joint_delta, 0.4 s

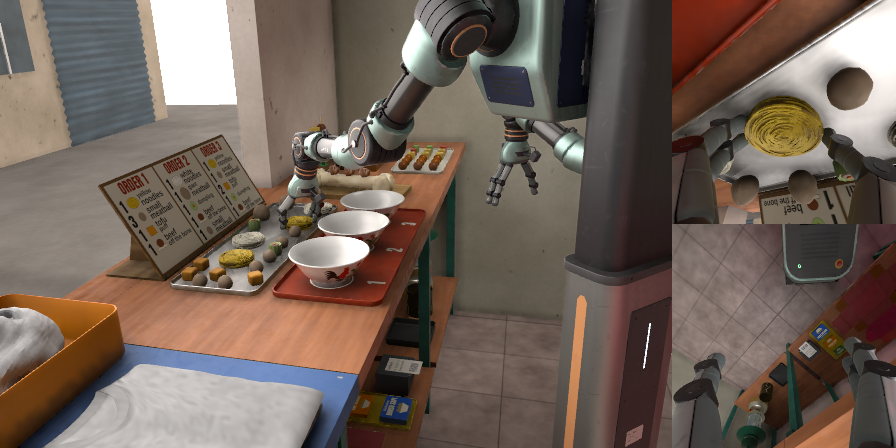R joints -2 -4 117 -4 -114 -92, 389 -223 917, 0 0 -100, 0 100 0, 126, tips 0 -75 146, 12 74 147, -12 74 147. L joints 40 2 46 -2 -65 -80, 690 274 865, 34 6 -94, -18 98 0, 78, tips 0 49 145, 12 -47 146, -12 -47 147. Torso joints 821. Base. Camera -708 861 1380, 84 -42 -33, -47 -88 -5

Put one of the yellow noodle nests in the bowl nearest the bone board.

R499500501501500500500 L479497600507422474485t500494500i500504500m500504500 B500500500
